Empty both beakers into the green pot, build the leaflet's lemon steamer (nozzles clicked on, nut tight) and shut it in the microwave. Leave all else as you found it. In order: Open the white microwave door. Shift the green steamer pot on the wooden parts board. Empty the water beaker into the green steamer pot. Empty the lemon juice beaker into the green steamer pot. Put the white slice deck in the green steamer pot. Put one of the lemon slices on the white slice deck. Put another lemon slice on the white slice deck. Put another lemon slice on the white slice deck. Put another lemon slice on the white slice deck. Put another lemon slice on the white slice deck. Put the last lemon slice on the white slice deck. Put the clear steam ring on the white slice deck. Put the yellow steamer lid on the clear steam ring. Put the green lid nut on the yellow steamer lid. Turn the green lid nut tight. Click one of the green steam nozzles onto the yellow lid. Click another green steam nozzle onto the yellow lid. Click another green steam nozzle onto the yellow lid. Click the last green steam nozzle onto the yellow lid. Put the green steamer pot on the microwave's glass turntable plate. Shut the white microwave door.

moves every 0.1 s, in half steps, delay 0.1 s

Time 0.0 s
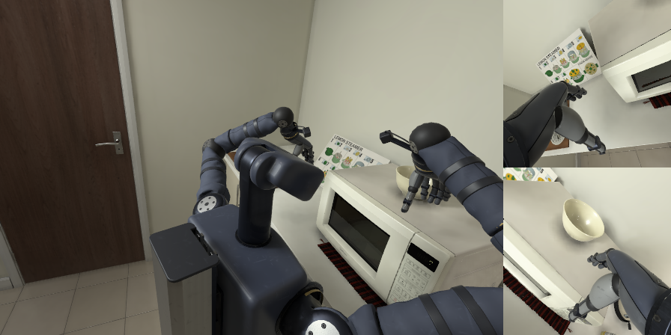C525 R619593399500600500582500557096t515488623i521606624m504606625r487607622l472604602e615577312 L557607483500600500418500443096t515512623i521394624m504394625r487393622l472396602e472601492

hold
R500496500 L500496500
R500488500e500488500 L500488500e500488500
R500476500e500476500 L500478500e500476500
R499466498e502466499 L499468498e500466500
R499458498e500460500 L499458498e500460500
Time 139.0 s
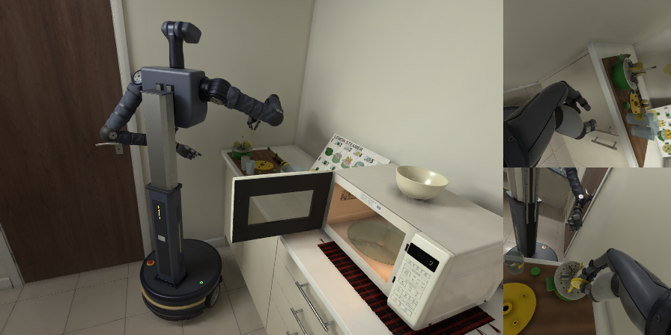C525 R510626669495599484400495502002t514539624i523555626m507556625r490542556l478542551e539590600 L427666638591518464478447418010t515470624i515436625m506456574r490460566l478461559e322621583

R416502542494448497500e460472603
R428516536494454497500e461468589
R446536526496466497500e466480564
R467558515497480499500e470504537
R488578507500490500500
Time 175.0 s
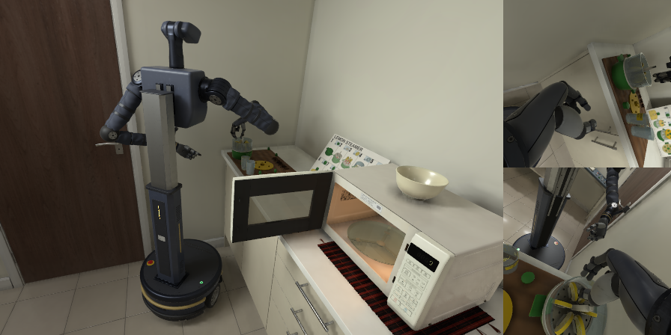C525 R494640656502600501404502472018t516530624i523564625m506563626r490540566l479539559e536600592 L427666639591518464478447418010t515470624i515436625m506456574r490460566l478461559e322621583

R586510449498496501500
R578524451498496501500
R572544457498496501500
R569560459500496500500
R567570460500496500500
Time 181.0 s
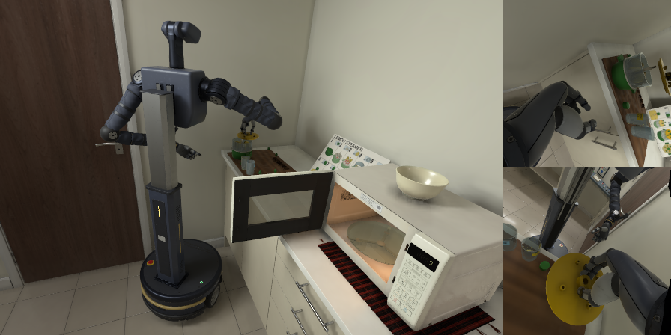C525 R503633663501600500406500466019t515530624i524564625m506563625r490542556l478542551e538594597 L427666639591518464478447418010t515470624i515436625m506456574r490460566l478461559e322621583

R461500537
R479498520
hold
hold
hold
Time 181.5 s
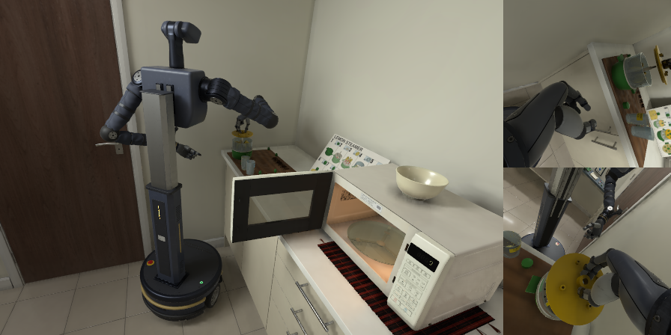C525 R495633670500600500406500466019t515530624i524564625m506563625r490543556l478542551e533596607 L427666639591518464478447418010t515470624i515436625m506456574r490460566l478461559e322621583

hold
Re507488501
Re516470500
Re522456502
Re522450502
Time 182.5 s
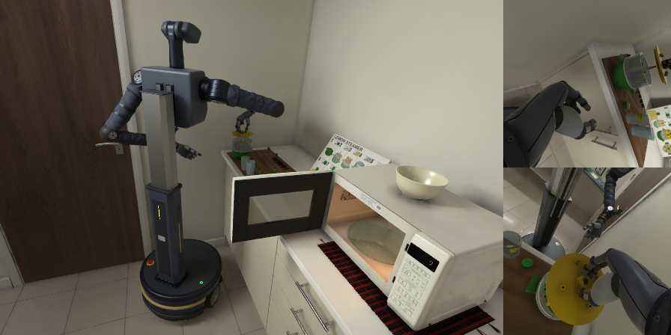C525 R495633670501600500406500466019t515530624i524564625m506563625r490543556l478542551e540580608 L427666639591518464478447418010t515470624i515436625m506456574r490460566l478461559e322621583

Re507452510
Re505456509
Re503456510
hold
hold
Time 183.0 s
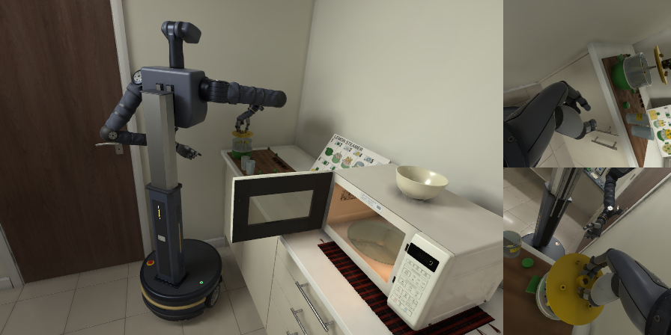C525 R495633670500600500406500466019t515530624i524564625m506563625r490543556l478542551e542567610 L427666638591518464478447418010t515470624i515436625m506456574r490460566l478461559e322621583

hold
hold
R500504500
R500510500497500499500
R501520502
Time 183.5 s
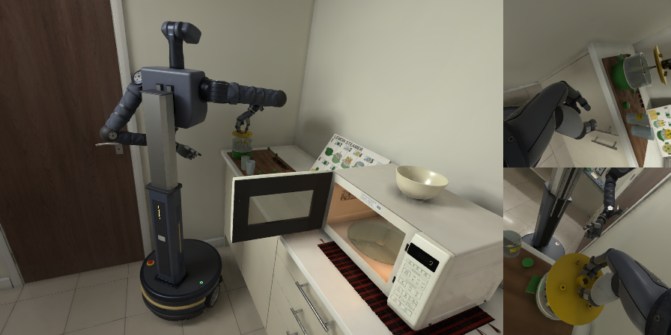C525 R495633670500600500406500466019t515530624i524564625m506563625r490543556l478542551e542566610 L427666638591518464478447418010t515470624i515436625m506456574r490460566l478461559e322621583

R501528502497500499500
R500534500
R502534499
R502528499
R500520500
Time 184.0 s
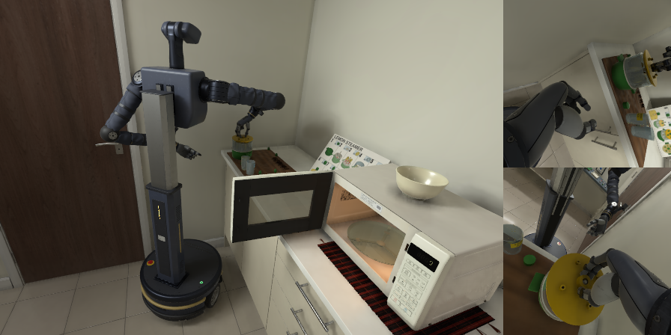C525 R496641670501600498406500466019t515530624i524564625m506563625r490543556l478542551e541570612 L427666639591518464478447418010t515470624i515436625m506456574r490460566l478461559e322621583

R497514499e497500504
R497508499
R500502500
Rt501521493i498488496
hold
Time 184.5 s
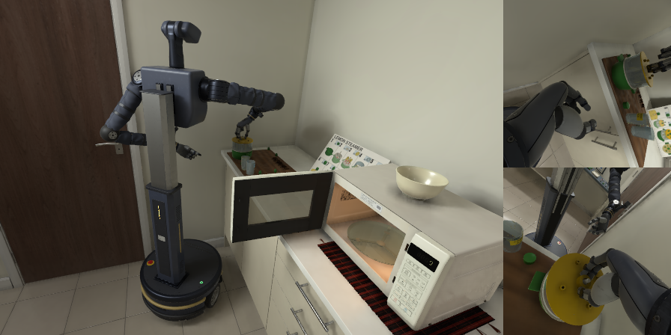C525 R496644670501600498406500466019t515530624i524564625m506563625r490543556l478542551e540571613 L427666638591518464478447418010t515470624i515436625m506456574r490460566l478461559e322621583

hold
Rt501511497i499494498m500495498
Rt501500500i501500500m500499500
Rt500498500i500502500m500502500
Rt500498500i500503500m500503500
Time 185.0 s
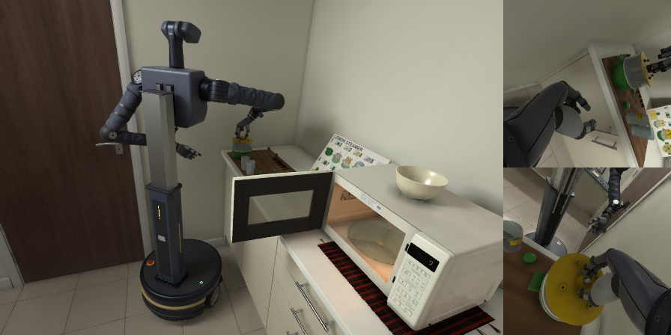C525 R496644670501600498406500466022t516528625i525565625m506564625r490543556l478542551e540571613 L427666638591518464478447418010t515470624i515436625m506456574r490460566l478461559e322621583

Rt500497500i499504500m500504500
Rt500493500i500507500m500509500r500499502l500499501
Rt500490500i500507500m500511500r500496504l501497503
Rt499490500m500510500r500499505l501498505
Rt499493500m500507500r500499503
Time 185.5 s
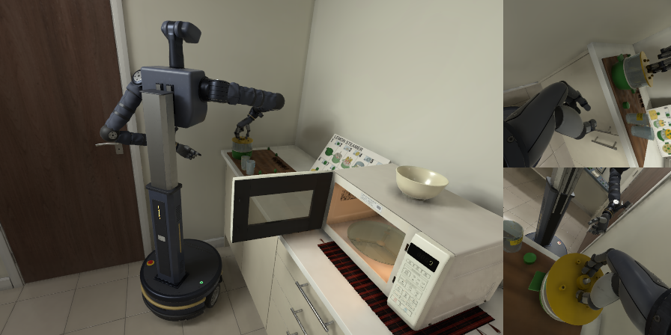C525 R496644670501600498406500466038t515520624i524573625m506574625r490541558l479540553e540571613 L427666638591518464478447418010t515470624i515436625m506456574r490460566l478461559e322621583

Rt500499500r500500506l500500502
R500496500t500502500l500500503
R500486500t500504500i500499500m500502500r500499505l500500504
R500476491t501509499i499496500m500497500r500500501l500500503
R501470472t501514498i499494499m500493499r500500497l500500499
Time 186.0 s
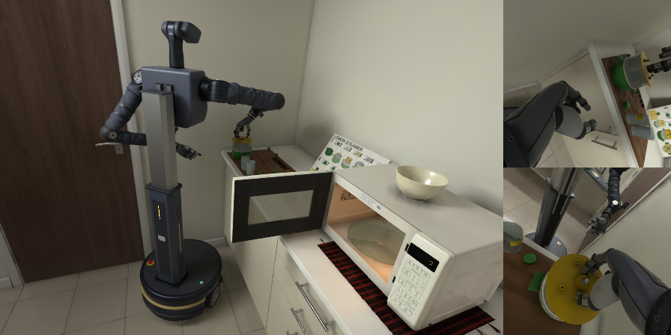C525 R496642670501600498406500467043t515519624i524574625m506579625r490540566l479539558e540570612 L427666639591518464478447418010t515470624i515436625m506456574r490460566l478461559e322621583

R508474446t500499500i500501500m500496500r499500500l500500501
R512486421501500502500
R513496405r500500502e528486412
R513498398r500500501e524482405 Le504502495
R511508406500500500500
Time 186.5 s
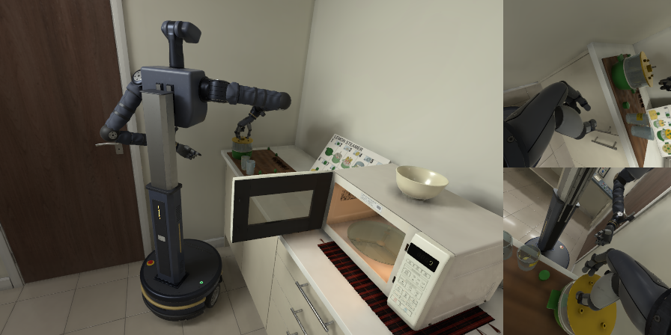C525 R498638648500600499406500466039t515520624i524574625m506575625r490540566l478539560e547566592 L427666638591518464478447418010t515470624i515436625m506456574r490460566l478461559e322621583

R509524418
R506548443500500500500
R504576473
R502594490
R502600499e493532529
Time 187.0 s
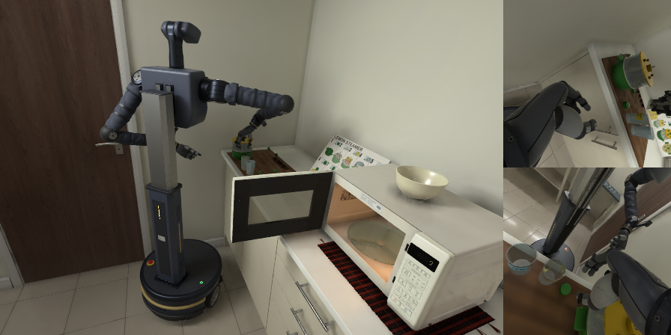C525 R500650635500600500406500467040t515520624i524574625m506575625r490540566l478539560e548568582 L427666638591518464478447418010t515470624i515436625m506456574r490460566l478461559e322621582

R500584500e493528529
R500560500e493522522
R499534498
hold
hold
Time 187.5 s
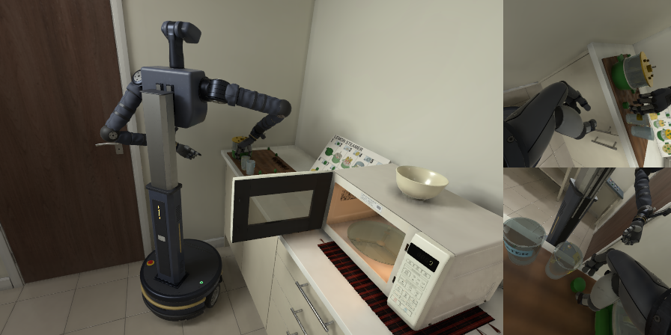C525 R500667635500600499406500466040t515520624i524574625m506575625r490540566l478539560e546575588 L427666638591518464478447418010t515470624i515436625m506456574r490460566l478461559e322621582

hold
R499508503501500502500t500498500i500502500m500502500
R498516501
R498526501i500502500
R500530500
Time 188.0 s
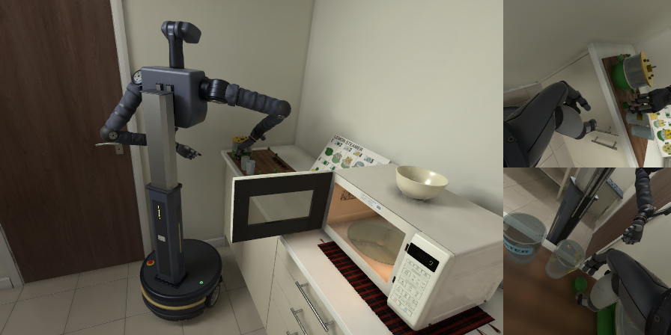C525 R500670635500600500406500466043t515518624i524575625m506576625r490540566l478539560e546576588 L427666638591518464478447418010t515470624i515436625m506456574r490460566l478461559e322621582

R500524500
R498514501
R500506500
hold
hold
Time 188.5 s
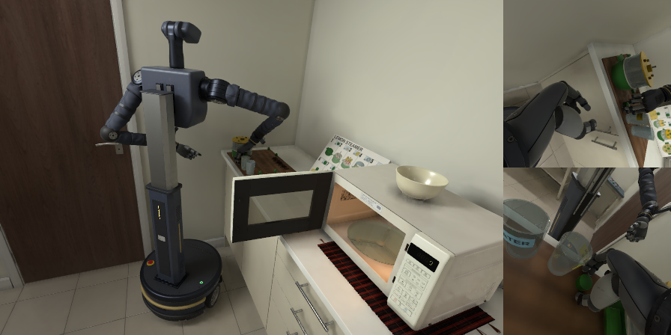C525 R500674635500600500406500466044t515518624i524576625m506577625r490540566l478539560e545579590 L427666638591518464478447418010t515470624i515436625m506456574r490460566l478461559e322621582

hold
Rt500505500i500495500m500496500
hold
Rt500505500i500495500m500496500
Rt500504500i500495500m500496500
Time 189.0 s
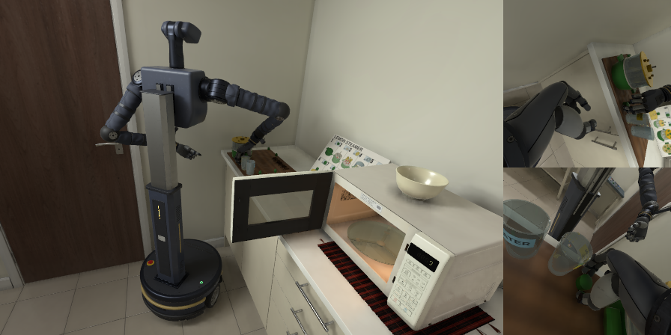C525 R500674635500600500406500466036t515522624i524572625m506573625r490540566l478539560e545579590 L427666638591518464478447418010t515470624i515436625m506456574r490460566l478461559e322621582

Rt500504500i500495500m500496500
Rt500504500i500495500m500496500
Rt500504500i500495500m500496500
Rt500499500i500499500m500496500
Rm500496500
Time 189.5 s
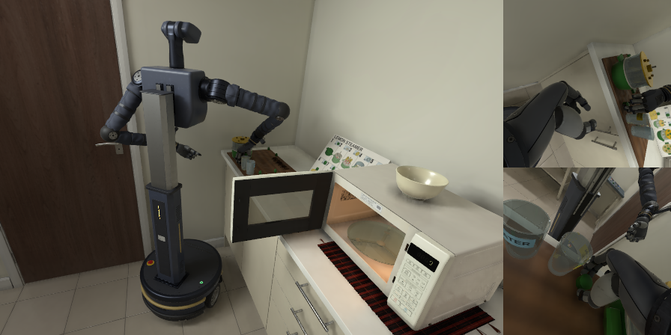C525 R500674635500600500406500466026t515526625i524566626m506568625r490540566l478539560e545579590 L427666638591518464478447418010t515470624i515436625m506456574r490460566l478461559e322621582

Rt500505499i499497499m500499500
Rt501515496i499493498m500497498r500500498l501500498
Rr500500497
R500496500t502515496i499492498m500495498l501500497
R498486501t502514497i499491498m500493498r500500497l501500497
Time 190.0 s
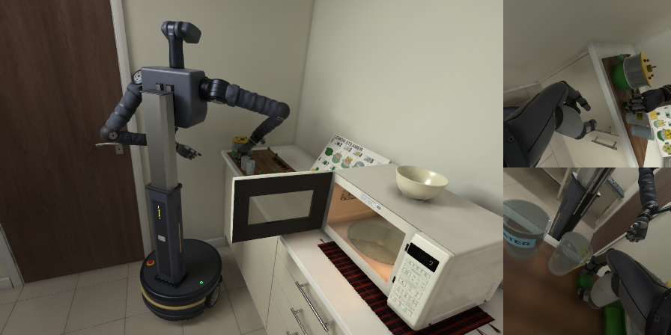C525 R500674635500600500406500466024t514527624i524565625m506567625r490540564l479539558e545579590 L427666638591518464478447418010t515470624i515436625m506456574r490460566l478461559e322621582

R498466501t502514497r500500497
R500442500t502515497l501500498
R500420500t502516496r500500497l500500498
R500406500t503517495i498491497m499493497l500500498e512456471
R500398500t503519494i498490497m499492497r500501497l500500498e510454472
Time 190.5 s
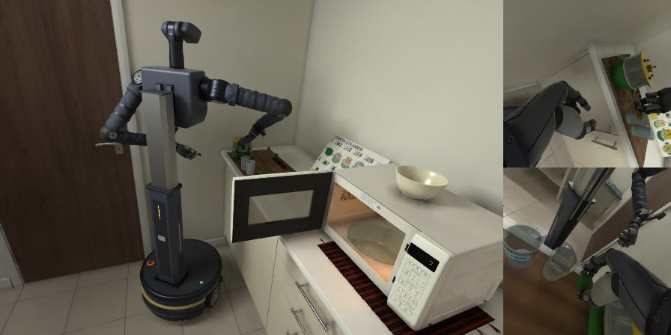C525 R500660635500600500406500466023t514527624i524565626m507567625r490540560l479539554e547574586 L427666638591518464478447418010t515470624i515436625m506456574r490460566l478461559e322621582

R500396500t503521493i498489496m499491496l500501498
R499402507m500491497r500501498
R499414519t503520494r500501499
R495436541r500501499l500501499
R489464569
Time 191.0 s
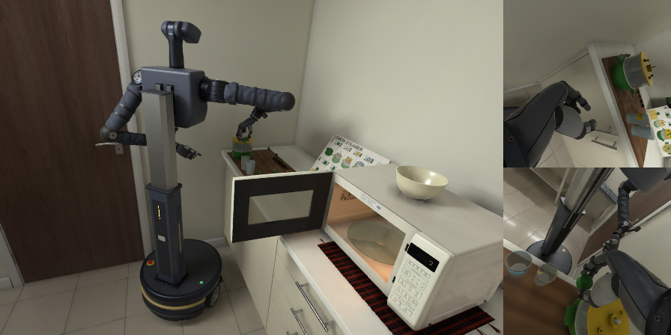C525 R499634638500600501406500467023t515528624i524565625m506567625r490541557l478540552e549564580 L427666638591518464478447418010t515470624i515436625m506456574r490460566l478461559e322621582

R488486592
R488496601r499501499l500501499e483504595
R489504599e477500594
R488510588
R491514564
